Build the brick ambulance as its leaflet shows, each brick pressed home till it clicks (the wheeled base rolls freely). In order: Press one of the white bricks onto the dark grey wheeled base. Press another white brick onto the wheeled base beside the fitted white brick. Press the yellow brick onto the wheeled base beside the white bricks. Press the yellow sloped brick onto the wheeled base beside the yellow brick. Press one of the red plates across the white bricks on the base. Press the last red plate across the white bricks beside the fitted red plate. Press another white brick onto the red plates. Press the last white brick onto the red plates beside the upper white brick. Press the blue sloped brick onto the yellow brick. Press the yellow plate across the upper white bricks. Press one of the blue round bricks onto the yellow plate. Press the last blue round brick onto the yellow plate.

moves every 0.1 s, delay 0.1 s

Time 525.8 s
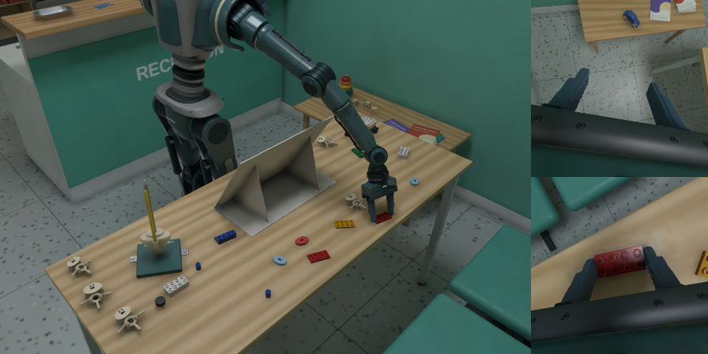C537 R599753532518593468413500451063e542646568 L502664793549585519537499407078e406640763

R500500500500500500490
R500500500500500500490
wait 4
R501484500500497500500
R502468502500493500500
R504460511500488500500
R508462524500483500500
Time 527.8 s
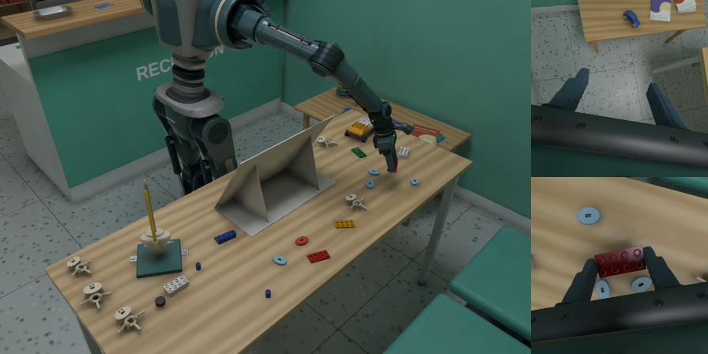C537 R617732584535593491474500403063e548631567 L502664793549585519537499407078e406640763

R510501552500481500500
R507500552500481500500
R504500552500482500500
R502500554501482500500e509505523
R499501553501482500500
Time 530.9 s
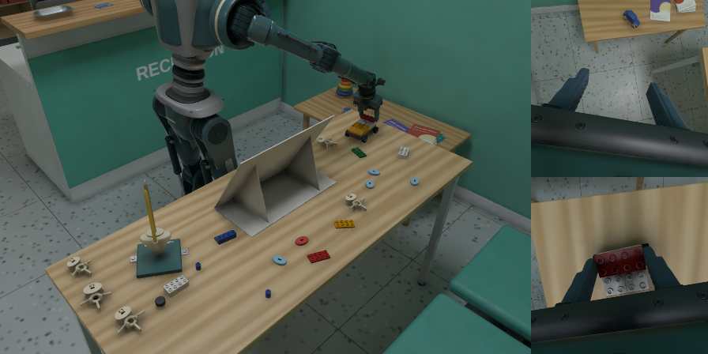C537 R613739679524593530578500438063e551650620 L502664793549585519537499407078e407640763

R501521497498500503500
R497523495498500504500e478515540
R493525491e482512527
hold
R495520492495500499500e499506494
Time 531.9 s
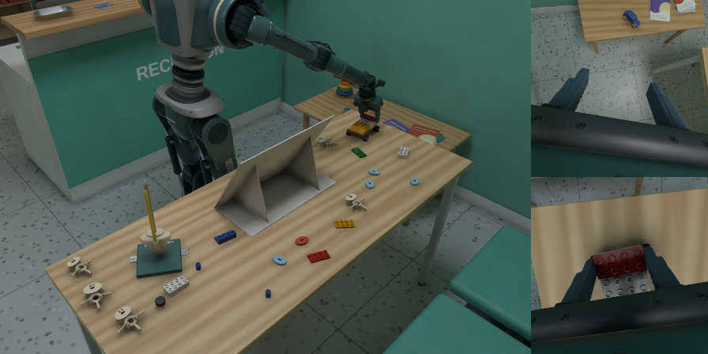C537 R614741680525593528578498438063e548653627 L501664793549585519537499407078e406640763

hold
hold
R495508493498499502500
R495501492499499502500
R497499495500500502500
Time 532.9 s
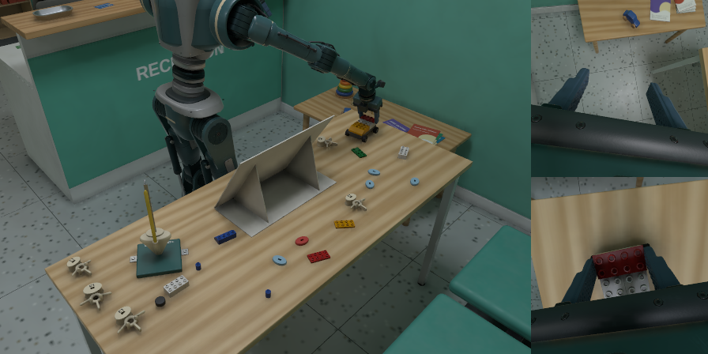C537 R612741678523593528578500438063e550651621 L502664793549585519537499407078e407640763

hold
hold
R500500500500500500515
hold
hold
hold
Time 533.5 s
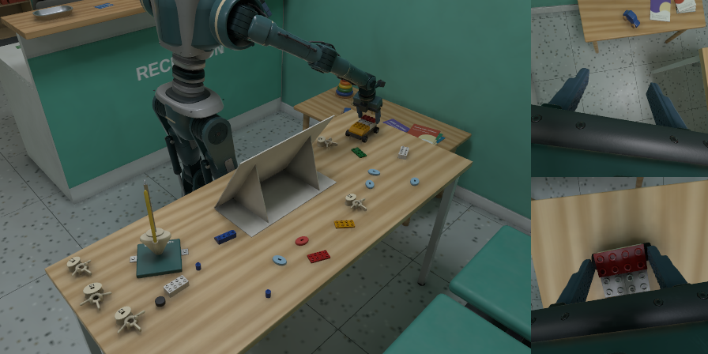C537 R612741678523593528578499438078e551650621 L502664793549585519537499407078e407640763

hold
hold
R500500500
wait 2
R501487495500505500503
R501475488500510500500
R499476472500514501500
R497483458500517501500
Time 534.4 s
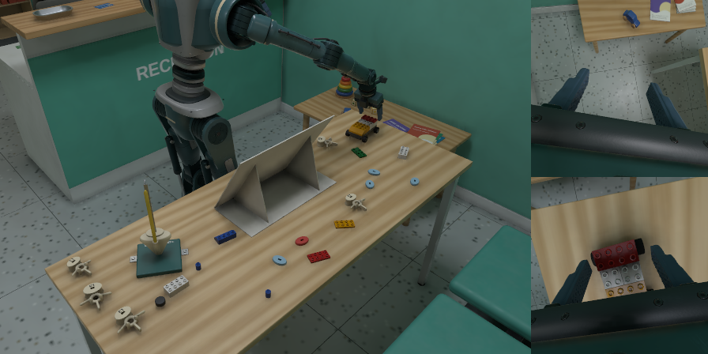C537 R612733671526593525569500428081e555643610 L502664793549585519537499407078e406640763

R498489449500517500500
R498494446500515501500
R497497444499514501500
R496498445499513501500
R496499443500513501500
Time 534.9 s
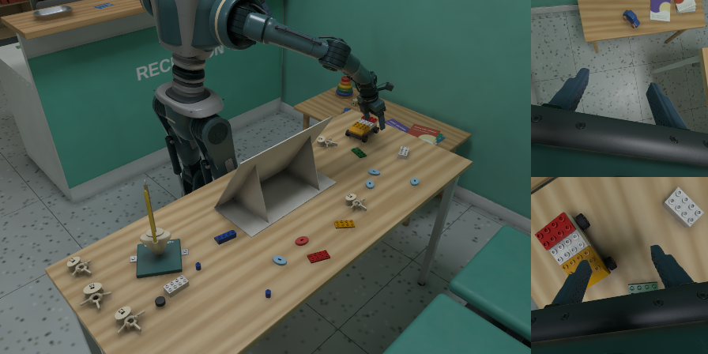C537 R611729641531594515546499411081e555634585 L502664793549585519537499407078e406640763

R496500444500513501500
R495501445499513501500
R494501445499514501500
R493502445500514502500
R492503445500515503500
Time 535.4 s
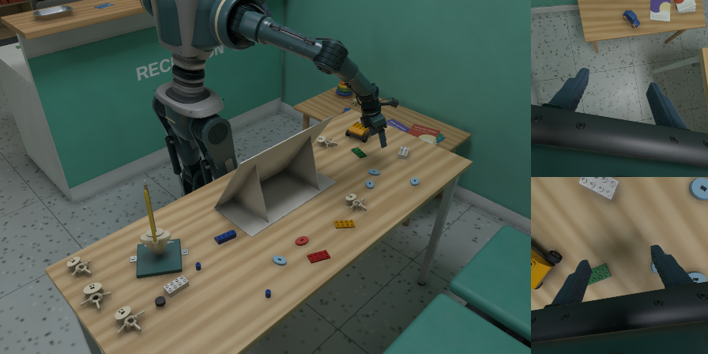C537 R608729610532594507521500402081e549628568 L502664793549585519537499407078e406640763

R490504445499516504500
R489504445499516504500
R488504445500517504500
R486505445500518504500
R483506448500517504500
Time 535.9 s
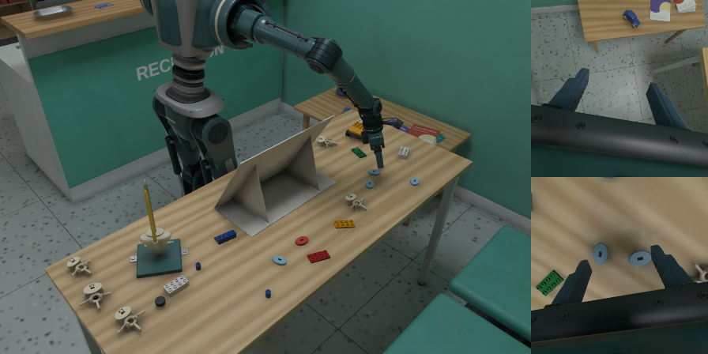C537 R602732580525597497488500401081e543623558 L502664793549585519537499407078e406640763

R481506448500517504500
R480506448501518503500
R479506450501518503500
R477506449501518503500
R476506450501518503500
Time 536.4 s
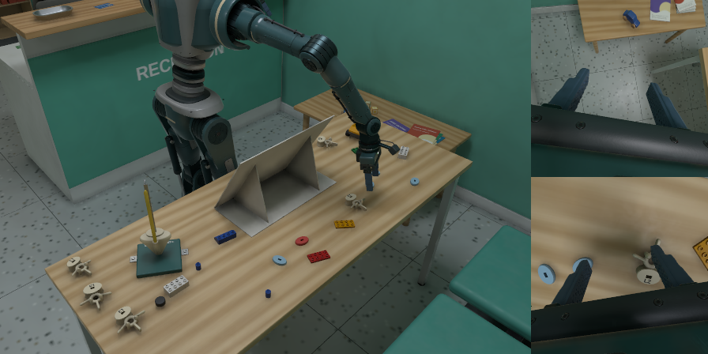C537 R590735551517598491455500411081e538620553 L502664793549585519537499407078e406640763

R474505451501517502500
R473504453501516501500
R472503455501515501500
R472503458501514501500
R471502461501513501500
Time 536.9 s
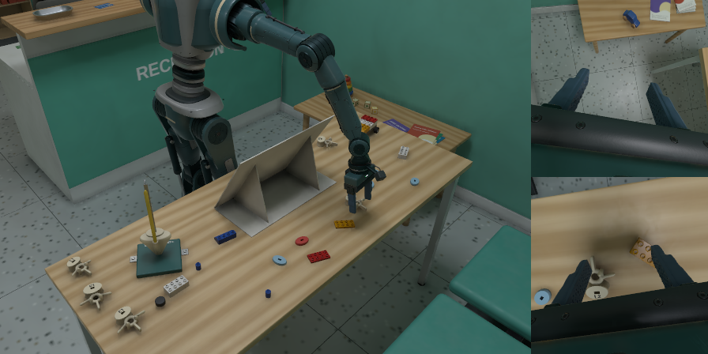C537 R575738525511599489431500428081e537619551 L502664793549585519537499407078e406640763

R470501463501512500500
R468499464500511500500
R466498465499509500500
R464498465499509499500
R462499464499510499500
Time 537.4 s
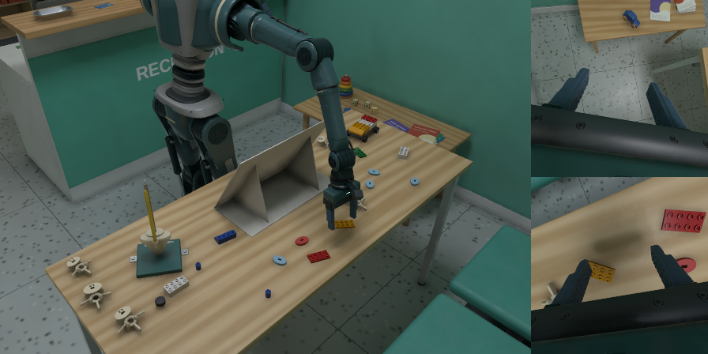C537 R557737505509599487417500444081e536620550 L502664793549585519537499407078e406640763

R464500466499511499500
R469504471499512499500
R476509478499512499500e493522498
R487514487500511500500e491522498
R494514492500508500500e492520499
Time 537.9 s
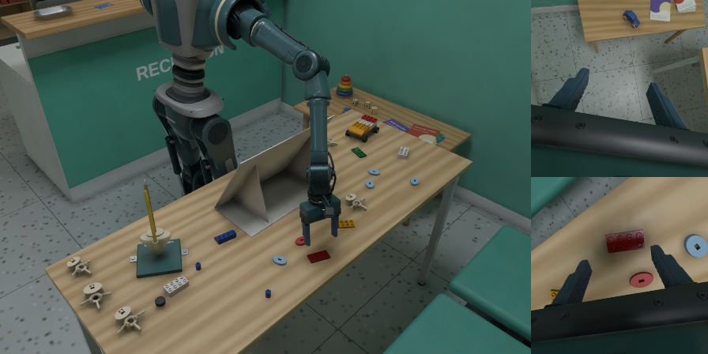C537 R542741490506598484407500463081e533632550 L502664793549585519537499407078e406640763

hold
R500502499
hold
hold
R500512498500501501500
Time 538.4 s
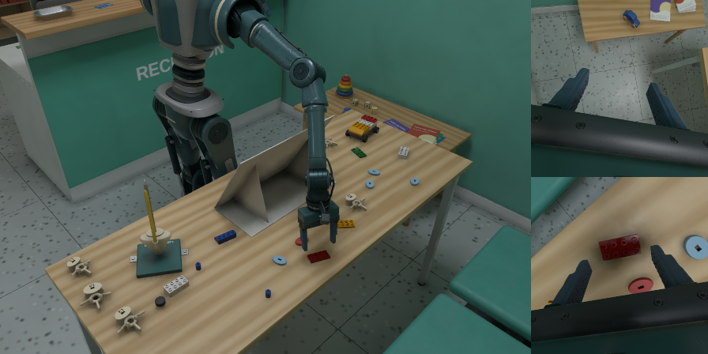C537 R542743489506598484406500465081e532635550 L502664793549585519537499407078e406640763

R501524496
R500525496
R500519497499501500500
R500510499
R501503500500500500500
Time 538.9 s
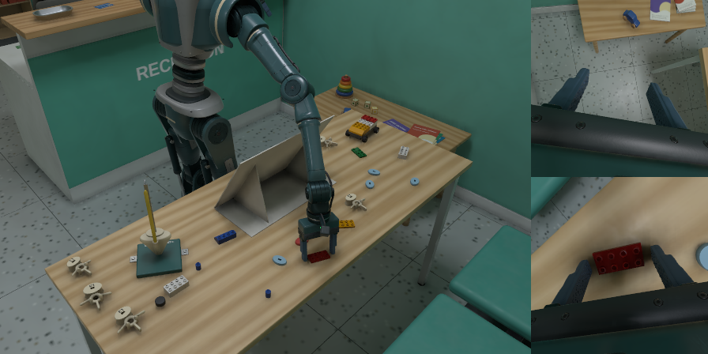C537 R542753488505598483406499467081e525649551 L502664793549585519537499407078e406640763

hold
hold
R500500500500500500460
R500500500500500500460
R500500500500500500460
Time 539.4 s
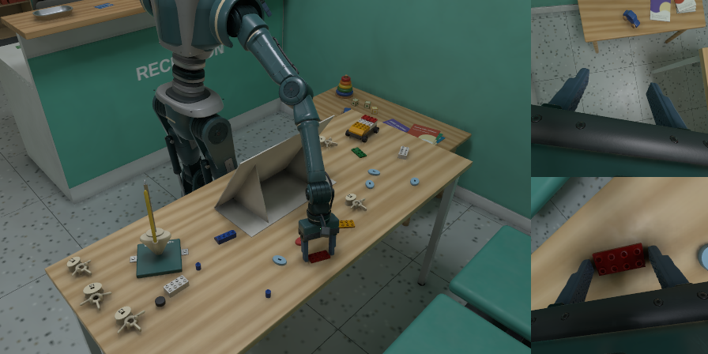C537 R542753488505599483406499467066e525649551 L502664793549585519537499407078e406640763

R500500500500500500460
R500500500500500500490
R500500500500500500490
R500500500500500500490
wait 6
R503483501500497500500
R508467505500494500500
R517463517500490500500
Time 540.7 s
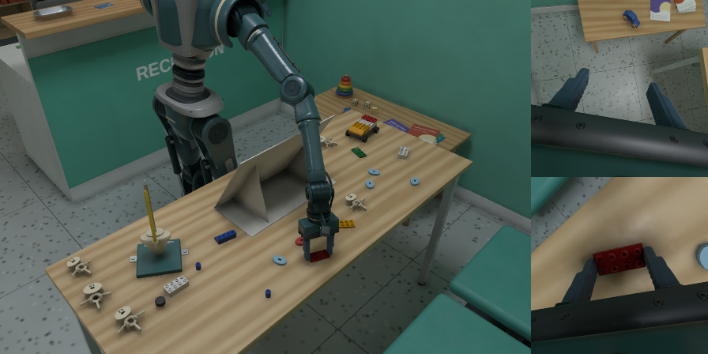C537 R543748488506598483407499464063e530639551 L502664793549585519537499407078e406640763

R525468528500486500500
R532475533500485501500
R535483537501485501500
R537488538501484500500
R539490539500484500500
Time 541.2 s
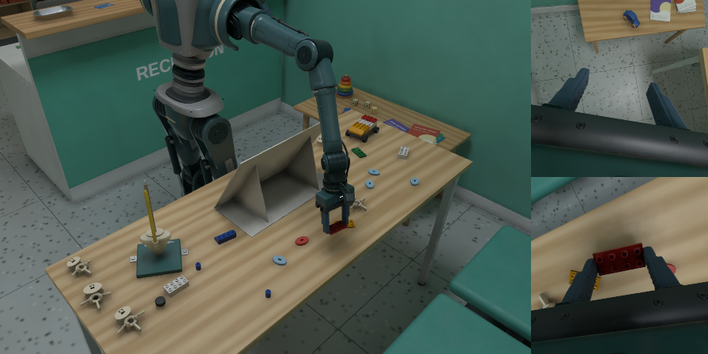C537 R559734505509598485420499441063e535616550 L502664793549585519537499407078e406640763

R539491539500484500500
R538492539500484500500
R538493539500485500500
R538493539500485500500
R538493539500484500500
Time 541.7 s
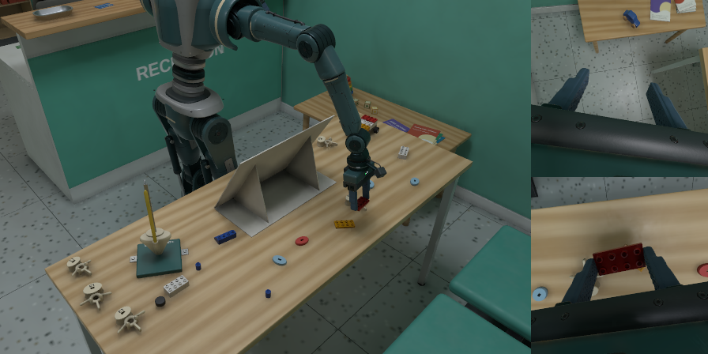C537 R580729527513598489441499419063e537612551 L502664793549585519537499407078e406640763

R538492540500484500500
R538492540500484500500
R538492539500485500500
R536494541500485500500
R534494542500484500500
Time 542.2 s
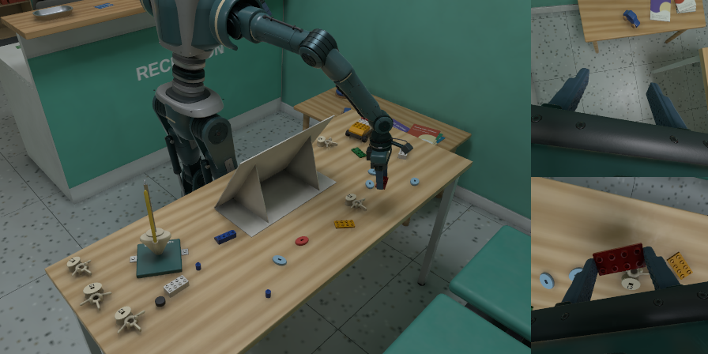C537 R602725550516599493468499405063e539620553 L502664793549585519537499407078e406640763

R529494545500484500500
R525494548500485500500
R520495551500485500500
R514496553500484500500
R507497554500484500500
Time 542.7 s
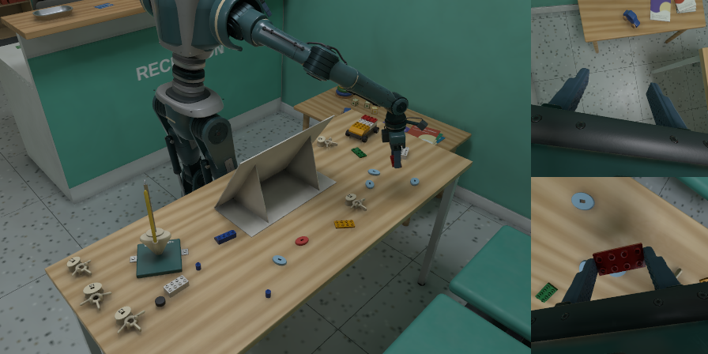C537 R615722576517599498498498400063e543632561 L502664793549585519537499407078e406640763

R502498555501485500500
R498498555501485500500
R495499555500485500500
R494499555500484500500
R494499555501484500500
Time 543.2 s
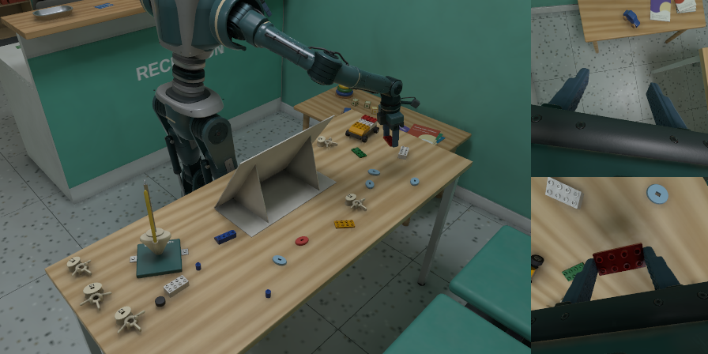C537 R615720607517599503527498404063e547638570 L502664793549585519537499407078e406640763

R493499556501485500500
R493500555500485500500
R493499555500484500500
R494499555500484500500
R494499555500485500500
